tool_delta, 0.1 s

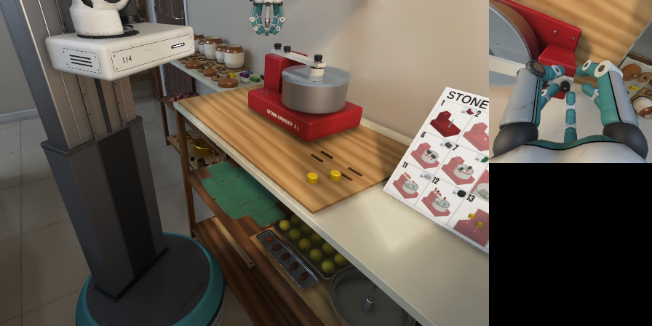R 85 185 1251, 1 100 2, 7 -2 100, 42, tips 0 -29 147, 28 -9 146, 17 23 146, -16 24 147, -27 -8 146. Base. Camera 1347, 0 53 85, 100 0 0

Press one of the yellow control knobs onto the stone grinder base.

R503471505499501508499t500501499i500500500m500500500r501500499l500500500
